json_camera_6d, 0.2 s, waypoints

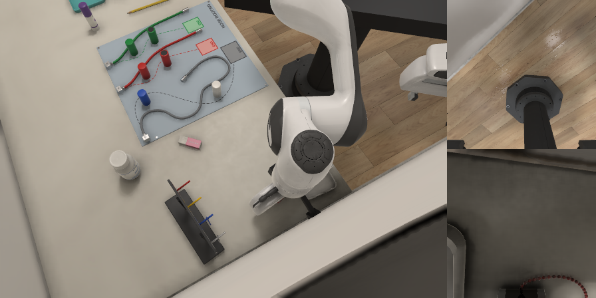R 150 102 741, 2 36 93, -82 54 -19, 2. L 489 -116 685, 3 36 93, -98 -19 10, 80. Camera 743, -3 -36 -93
{"right": {"position": [0.150, 0.102, 0.741], "rotation": [0.573, 0.761, -0.303, -0.819, 0.543, -0.186], "gripper": 0.002}, "left": {"position": [0.489, -0.116, 0.685], "rotation": [-0.218, 0.914, -0.342, -0.976, -0.194, 0.102], "gripper": 0.080}}

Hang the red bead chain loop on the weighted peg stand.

{"right": {"position": [0.150, 0.101, 0.738], "rotation": [0.573, 0.761, -0.304, -0.819, 0.543, -0.186], "gripper": 0.005}, "left": {"position": [0.489, -0.116, 0.685], "rotation": [-0.218, 0.914, -0.342, -0.976, -0.194, 0.102], "gripper": 0.080}}
